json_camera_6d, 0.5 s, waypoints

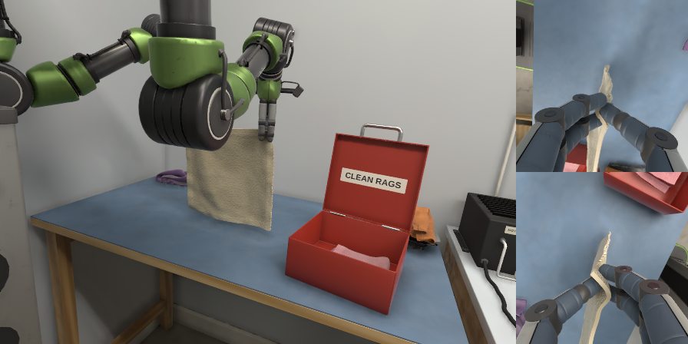R 21 -97 809, -5 95 30, -4 30 -95, 0, tips 0 -7 145, 12 5 148, -12 4 147. L -205 -133 868, 1 95 31, 26 -30 92, 0, tips 0 7 145, 12 -4 147, -12 -3 147. Base. Camera 397, 7 -97 -25
{"right": {"position": [0.021, -0.097, 0.809], "rotation": [0.998, 0.060, -0.018, -0.035, 0.298, -0.954], "gripper": 0.000, "thumb": [0.000, -0.007, 0.145], "index": [0.012, 0.005, 0.148], "middle": [-0.012, 0.004, 0.147]}, "left": {"position": [-0.205, -0.133, 0.868], "rotation": [-0.965, -0.068, 0.254, 0.262, -0.300, 0.917], "gripper": 0.000, "thumb": [0.000, 0.007, 0.145], "index": [0.012, -0.004, 0.147], "middle": [-0.012, -0.003, 0.147]}, "base": [0.000, 0.000, 0.000]}

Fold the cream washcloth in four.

{"right": {"position": [-0.010, -0.060, 0.715], "rotation": [0.998, 0.060, -0.018, -0.035, 0.297, -0.954], "gripper": 0.000, "thumb": [0.000, 0.018, 0.130], "index": [0.012, -0.018, 0.135], "middle": [-0.012, -0.016, 0.136]}, "left": {"position": [-0.235, -0.103, 0.773], "rotation": [-0.965, -0.068, 0.255, 0.263, -0.300, 0.917], "gripper": 0.001, "thumb": [0.000, -0.018, 0.130], "index": [0.012, 0.016, 0.136], "middle": [-0.012, 0.018, 0.135]}, "base": [0.000, 0.000, 0.000]}
